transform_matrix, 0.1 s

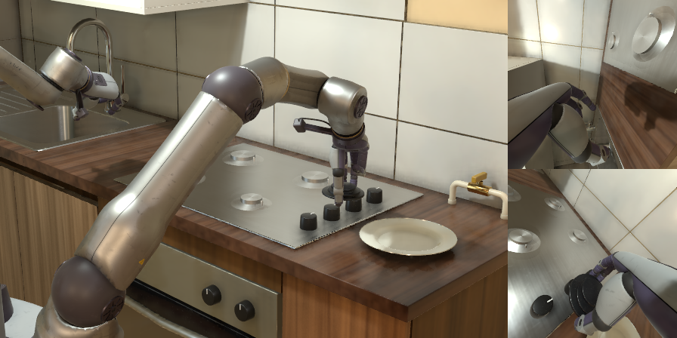R 653 -248 74, 1 0 -100, 92 39 1, 80, tips 17 4 137, 27 101 138, 5 100 138, -11 28 71. L 554 411 152, 25 69 -67, -96 24 -11, 42, tips 16 -7 137, 26 -94 138, 5 -36 98, -11 -31 88. Camera -714 -1162 654, 73 61 -31, 65 -76 0
right matrix: -0.394 0.919 0.009 0.653 0.919 0.394 0.004 -0.248 0.000 0.010 -1.000 0.074; gripper: 0.080; thumb: 0.017 0.004 0.137; index: 0.027 0.101 0.138; middle: 0.005 0.100 0.138; ring: -0.011 0.028 0.071
left matrix: -0.087 -0.964 0.253 0.554 -0.678 0.243 0.694 0.411 -0.730 -0.111 -0.674 0.152; gripper: 0.042; thumb: 0.016 -0.007 0.137; index: 0.026 -0.094 0.138; middle: 0.005 -0.036 0.098; ring: -0.011 -0.031 0.088

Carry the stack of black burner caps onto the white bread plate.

right matrix: -0.394 0.919 0.004 0.655 0.919 0.394 0.004 -0.302 0.002 0.006 -1.000 0.074; gripper: 0.065; thumb: 0.018 0.022 0.137; index: 0.026 0.092 0.139; middle: 0.005 0.091 0.137
left matrix: -0.087 -0.964 0.252 0.554 -0.677 0.242 0.695 0.411 -0.731 -0.110 -0.674 0.152; gripper: 0.041; thumb: 0.016 -0.006 0.137; index: 0.027 -0.094 0.138
